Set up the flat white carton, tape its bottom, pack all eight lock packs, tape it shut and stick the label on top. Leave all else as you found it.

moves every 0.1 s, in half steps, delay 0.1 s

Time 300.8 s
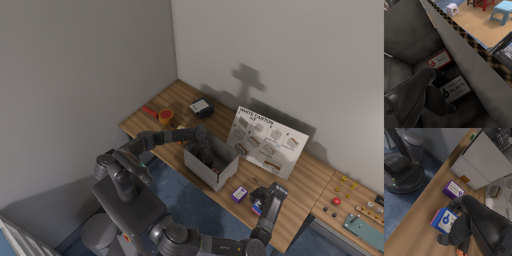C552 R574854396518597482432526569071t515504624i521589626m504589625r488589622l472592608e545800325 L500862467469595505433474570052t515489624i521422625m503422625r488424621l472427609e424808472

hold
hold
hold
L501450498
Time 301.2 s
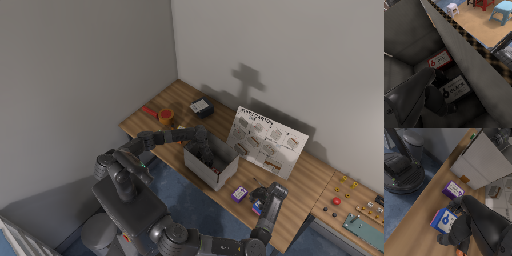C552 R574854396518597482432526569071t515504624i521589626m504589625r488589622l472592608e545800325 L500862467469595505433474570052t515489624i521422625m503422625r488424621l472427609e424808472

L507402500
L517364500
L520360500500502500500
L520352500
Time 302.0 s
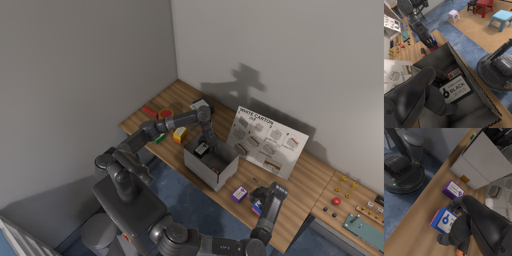C552 R574854396518597482432526569071t515504624i521590626m504589625r488590622l472592608e545800325 L504817469470595506434475571052t515489624i521422625m503422625r488424621l472427609e431786478

R490386507i500502500 L417440568e438462539
R484346516499500502500r500501500l500503499 L387470589e405472547
R474338523495500504500 L372488600e386472546
R462350536494500505500 L367498604t499482498m501506499e388482536
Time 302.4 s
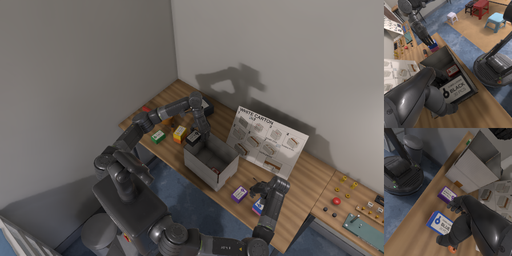C552 R572833398517597481432525569076t515501624i521592625m504592625r488592622l473592608e548791327 L488806482470595507435474571052t515489624i521422625m503422625r488424621l472427609e415779486

R447368553494500505500 L366500605e390476527
R427404578493500507500 L367498604499502502500e400476517
R405440602493500507500 L367500604e410480509
R388476622493500507500 L375512595e424492502
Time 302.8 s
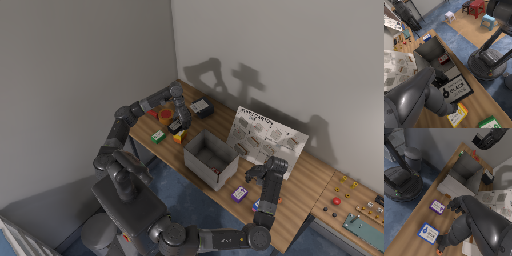C552 R561810410514596477431526568076t515501624i521592625m504592625r488593622l472594607e549783342 L462807503470595506435475572052t515489624i521422625m504422625r488424621l472427609e395776490

R377496634494498505500 L388530587
R372506637495498507500 L410564571
R370506641495500507500e439490633 L430594556
R371506639495500507500e431466630 L451622541
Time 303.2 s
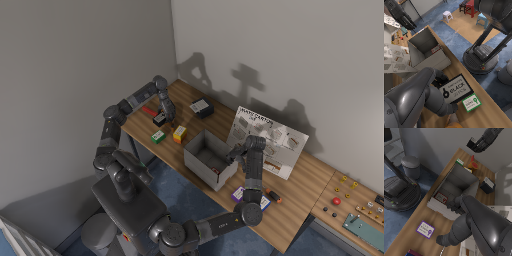C552 R537809435510596473429526566076t515501624i521592625m504592625r488593622l472594607e540782367 L442815519470595506435475572052t515489624i521422625m504422625r488424621l472427609e384778489

R381506629495500507500e422458623 L463628530
R422504582e443472580 L480590515
R467500533 L492536504
R498498499 L502500497
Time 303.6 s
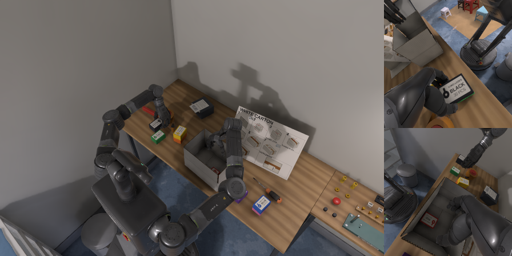C552 R517811457506595469428526565076t515501624i521592625m504592625r488593622l472594607e529777383 L435836525470595506435475572052t515489624i521422625m504422626r488423621l472427609e383784488

hold
hold
hold
hold
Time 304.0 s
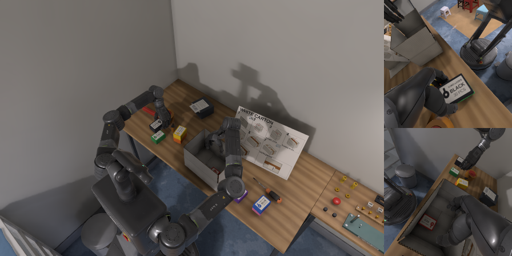C552 R518811456506595470429525565076t515501624i521592625m504592625r488593622l472594607e530777383 L436836525470595506435474572052t515489624i521422625m504422626r488423621l472427609e383784488

hold
R502498497
R503498495500500500500
hold
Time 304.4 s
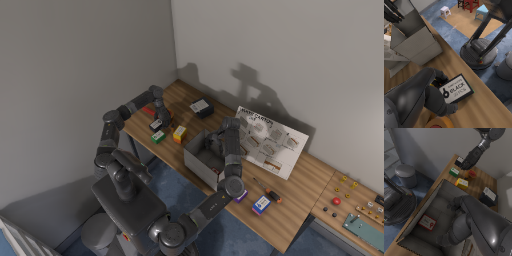C552 R517811457506595470428525565076t515501624i521592625m504592625r488593622l472594607e530777383 L436836525470595506435475572052t515489624i521422625m504422626r488423621l472427609e383784488

Lt501482498i500510499
hold
R501526496
R503574492
R505616489
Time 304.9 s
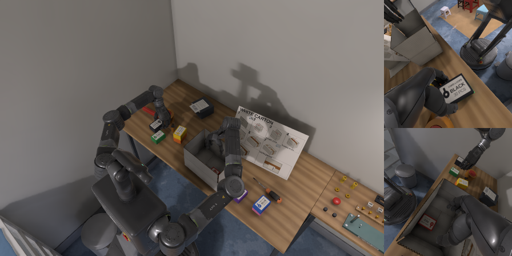C552 R518812457506595470428525565076t515501624i521592625m504592625r488593622l472594607e530777383 L436836525470595506435475572052t515489624i521422626m504422626r488423621l472427609e383784488

R507624487
R505612486
R504596483
R501586481e499538484 L498512496
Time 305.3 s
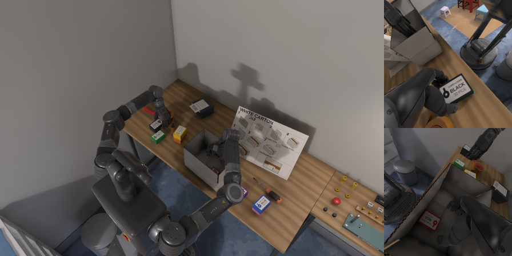C552 R519834455506595470428525565076t515501624i521592625m504592625r488593622l472594607e529790380 L436836525470595506435475572052t515489624i521422626m504422626r488423621l472427609e383784488

R500574483 L498538496
R499572484 L500560497
R500568486 L501566498
R501564488t500502500m500499500r500497500l500498501 L501560498
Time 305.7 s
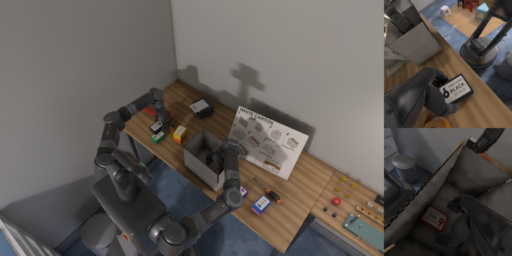C552 R519852452506595470428525565076t515501624i521592625m504592625r488593622l472594607e528799376 L436844525469595506435475572052t515489624i521422626m504422626r488423621l472427609e385788487

R500556493t500507500i500497500m500498500 L501552496
R499540494t500503500i500498500r500498500 L498536496t500491499i500505499m500503499r500501500
Rt500505500i500495500m500495500r500495500l500495501 L500516497t500501500i500501500m500501500r500501500
Rt500505500i500495500m500495500r500495500 L500502497i500499500m500499500r500499500l500499500
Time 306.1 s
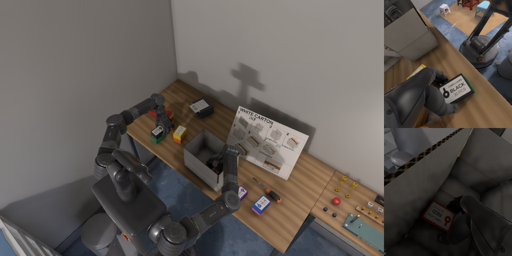C552 R519862451506595470428525565070t515506624i521590625m504591625r488590622l472592608e527802376 L436853525469595506435475572052t515489624i521422626m504422626r488423621l472427609e386791487

R500498497i500495500m500495500r500495500l500494500 Lt500501500i500498500m500498500r500498500l500498500
Rt500504500i500495500m500495500r500495500l500495500 Lt500501500i500497500m500497500r500497500l500497500
Rt500504500i500495500m500495500r500495500l500495500 Lt500502500i500497500m500497500r500497500l500496500
Rt500504500i500495500m500495500r500495500l500494500 Lt500507500i500491500m500491500r500489500l500487500
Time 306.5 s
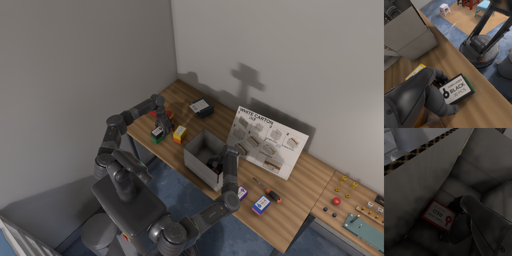C552 R519862451506595470428525565058t515511624i521583625m504584625r488583622l472584609e526803376 L436854525470595506435475572058t515492624i521419626m504419626r488421621l472424609e386791487

Rt500499500i500499500m500495500r500495500l500495500 Lt500506500l500486499
Rt500504500i500498500m500499500l500498500 Lt500502500
Rt500511499i500495500m500499500
Rt501519498i500492499m500498499 Lr500499500
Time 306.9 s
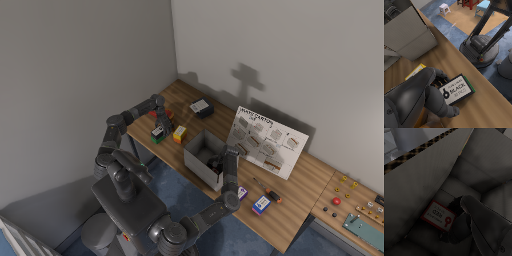C552 R519862451506595470428525565055t515511624i521582626m504581625r488577622l472579609e526803376 L436854525470595506435475572071t515497624i521411626m504411626r488411621l472410609e386791487

Ri500491499m500496499 Lt500499500
Rt501517498i500489499m500493499r500498500l500498500
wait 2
Ri499489499
hold
R501496496 L503496495
hold
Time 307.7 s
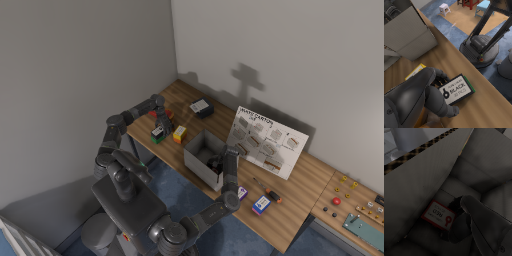C552 R519862451506595470428525565052t515514624i521581625m504581625r488575622l472577609e526803376 L436854525470595506435475572070t515496624i521411626m504411626r488410622l472410608e386791487

hold
hold
R499450502
R500402507
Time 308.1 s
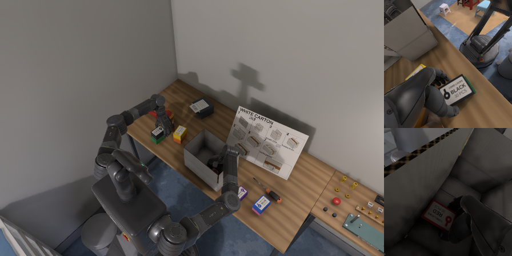C552 R519862451506595470428525565052t515514624i521581625m504581625r488575622l472577609e527802376 L436854525470595506435475572070t515496624i521411626m504411626r488410622l472410608e386791487

R500364514
R498360516e513430524
R496356517e507422527
R498352513
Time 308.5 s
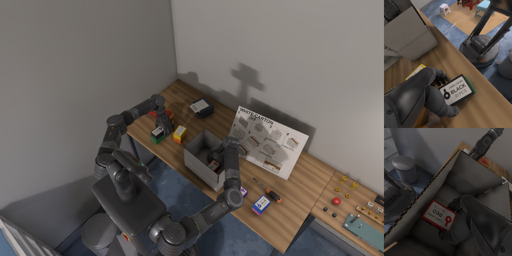C552 R519837454506595470429525565052t515514624i521581625m504581625r488575622l472577609e530789379 L436854525470595506435475572070t515496624i521411626m504411626r488410622l472410608e386791487

R504358501
R517372483
R541408456
R565438433 L501496496
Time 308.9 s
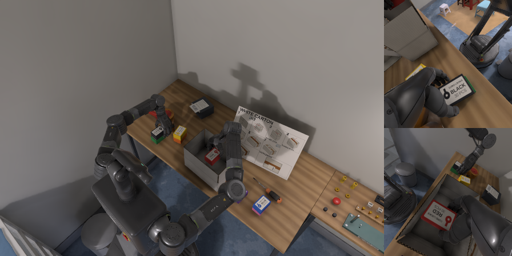C552 R521812454507595470428525565052t515514624i521581625m504581625r488575622l472577609e533778379 L436854525470595506435475572070t515496624i521411626m504411626r488410622l472410608e386791487

R589470414
R599490403e549500422 L501488496t500503500i500497500m500497500r500497500l500497499
R599512403e544506418 L500448497
R590532409 L500402497
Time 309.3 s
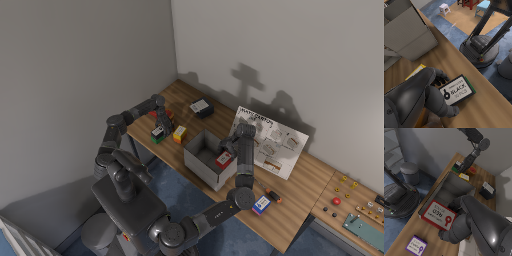C552 R535806440506595470429525565052t515514624i521581625m504581625r488575622l472577609e540778369 L436854524469595506435475572071t515497624i521410626m504410626r488410622l472409608e386791487

R572562426499502502500 L498380499l500499500
R559594439 L497382498l500499500
R545624454 L500392497
R536634464 L500402497500500500500e503462507
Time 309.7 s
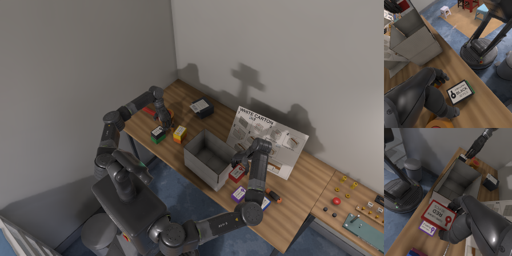C552 R551820424505595470429525566052t515514624i521581625m504581625r488575622l472577609e545786353 L436832524470595507435474572076t515499624i521408626m504408626r488408622l472406607e383782488

R519592477 L501438498e504470505
R508538489500500497500 L500472497
R500502497
R498496499
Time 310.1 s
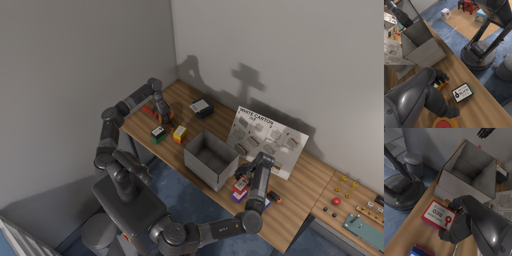C552 R555836421506595469429526566052t515514624i521581625m504581625r488575622l472577609e545791351 L436821524470595507436474572076t515499624i521408626m504408626r488408622l472406607e383779489

hold
R500512497
R500540497
R500562497
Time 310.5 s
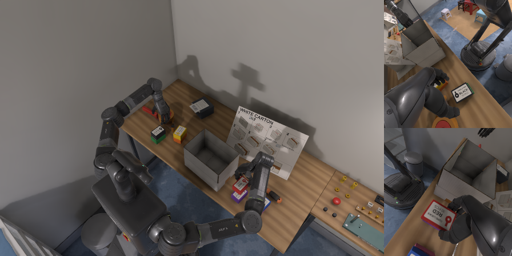C552 R555838421506595469429526566052t515514624i521581625m504581625r488575622l472577609e544793351 L436821524470595507435475572076t515499624i521408626m504408626r488408622l472406607e383779489

R500568497
R500560497
R500552497
R500536497t500509499i500495499m500497499
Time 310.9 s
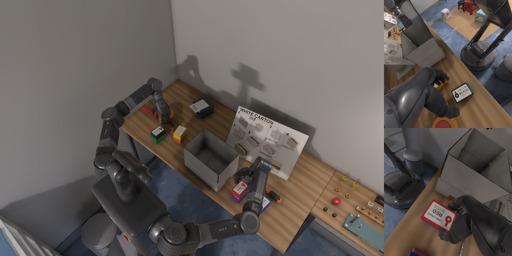C552 R555850421506595469429526566052t515514624i521581625m504581625r488575622l472577609e542798351 L436822525470595507436475572076t515499624i521408626m504408626r488408622l472406607e383779489

R500518497t499500500i500499500m500499500
Rt500499500i500501500m500501500r500501500l500501500
Rt500499500i500502500m500502500r500502500l500502500
Rt500499500i500502500m500503500r500503500l500503500
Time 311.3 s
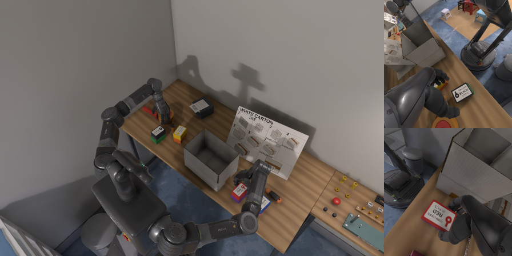C552 R555854421506595469429526566056t515512624i521582625m504582625r488576622l472578609e542799352 L436822524470595507436475572076t515499624i521408626m504408626r488408622l472406607e383779489

Rt500498500i500503500m500503500r500504500l500504500
Rt500491500i500507500m500507500r500512500l500512500
Rt500492500i500506500m500505500r500511500
Rt500495500i500503500r500508500
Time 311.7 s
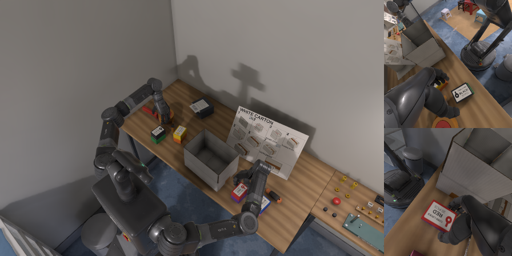C552 R555854421506595469429526566069t515505625i521589625m504589625r488587622l472590609e542799352 L436822524470595507435475572076t515499624i521408626m504408626r488408622l472406607e383779489

Rl500501499
Rl500502499
hold
hold
R500468497t500499500i500501500m500501500r500501500l499504499e508482499
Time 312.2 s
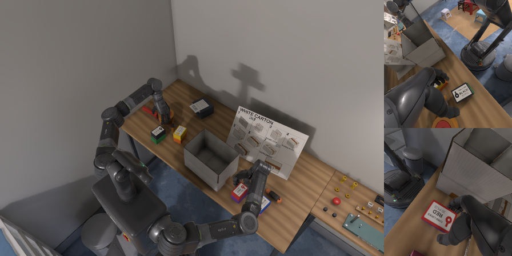C552 R555854421506595469429526566071t515504624i521590625m504589625r488590622l473588609e542799351 L436822524470595507436475572076t515499624i521408626m504408626r488408622l472406607e383779489

R500438497502502501500e514472498
R499414502499508504500l499504499e514462500 L505494493498492503500
R497416505494518508500t500498500i500502500m500502500r500503500l500504499 L510492490494482505500
R495416514488536513500 L522490484485462511500
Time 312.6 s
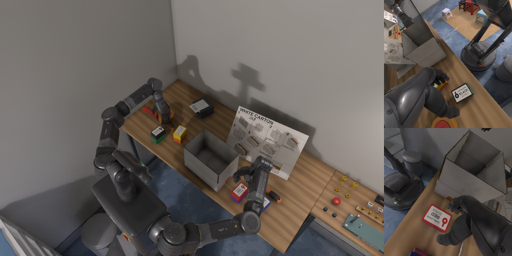C552 R554841421502595468432525569073t515503625i521591625m504591625r488591622l472592608e544793351 L437821524468595503432475569076t515499624i521408626m504408626r488408622l472406607e384779489

R493418520482554522500 L532488479478446516500
R490420525477572528500 L544484473471428523500
R489424526474580533500 L550482467467420526500
R489430526471586533500 L553480464466414527500
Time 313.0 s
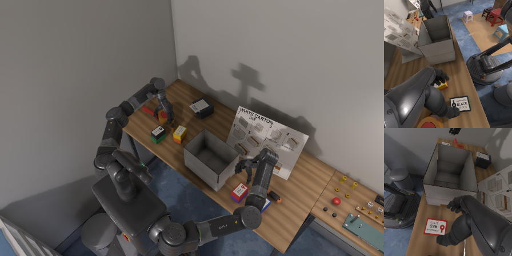C552 R552827425476589461457526586076t515502625i521592625m503592625r488593622l472594607e544789355 L443819519461589476414475545076t515499624i521408626m504408626r488408622l472406607e389779489

R487436525471586533500 L553482464467412528500
R486442522471586533500e508490486 L556480464467412528500e497504498
R485448521473588535500e510496473 L558480463467412528500
R486456520473588535500e510504465 L561480460466412527500
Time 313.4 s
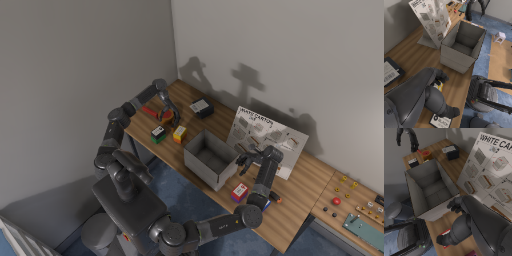C552 R548815431437572470502540592076t515502625i521592625m503592625r488593622l472594607e545786355 L454815511472572437407462498076t515499624i521408626m504408626r488408622l472406607e391781489

R483462520473588535500e510510463 L562480458466412527500
R482468519473586535500e509510460 L563480457465412529500
R480472518473586535500 L566478456466412530500
R478478516470588535500 L567480455466412530500
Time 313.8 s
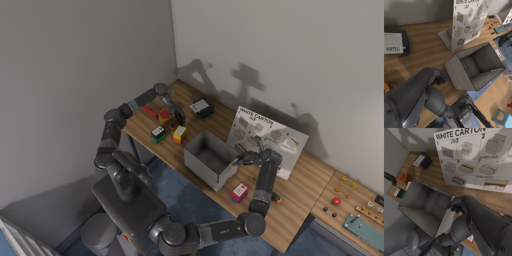C552 R543806437414550508542562566076t515502625i521592625m503592625r488593622l472594607e547787345 L469810502508551414434439457076t515499624i521408626m504408626r488408622l472406607e384782489

R477482518470588535500 L569480451465412529500
R474488519472588536500 L572478448465412529500
R473492520473588535500 L576478446465412529500
R473498520473586535500 L580478444465412529500
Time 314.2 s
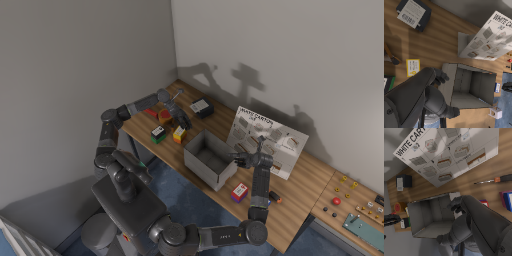C552 R540804442419537544552580528076t515502625i521592625m503592625r488593622l472594607e548788340 L483807494544538419471420447076t515499624i521408626m504408626r488408622l472406607e382781488

R473500520474582533500e503492495 L577480444466416527500e533478506
R482502512482556522500 L552486461476442517500
R493498503493526510500 L522492484
L502496497496494502500
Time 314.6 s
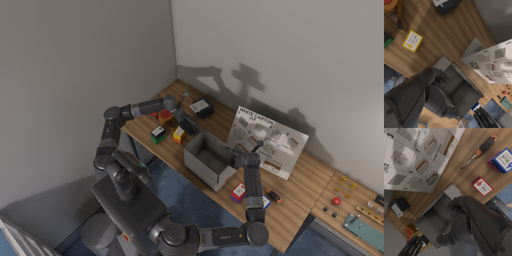C552 R536804447440533573542591493076t515502625i521592625m503592625r488593622l472594607e549787338 L497804486573533440507409458076t515499624i521408626m504408626r487408622l472406607e386778489

hold
R498498499 L498498499
hold
hold
L497500498
